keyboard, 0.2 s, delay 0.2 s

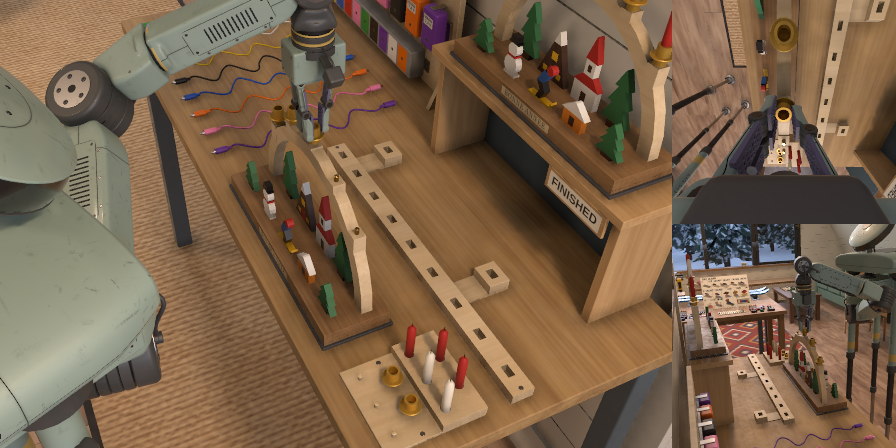R -30 724 995, 0 100 0, 91 0 42, 18. Base. Camera 1004, 0 69 72, 100 -1 0

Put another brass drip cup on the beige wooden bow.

> x18
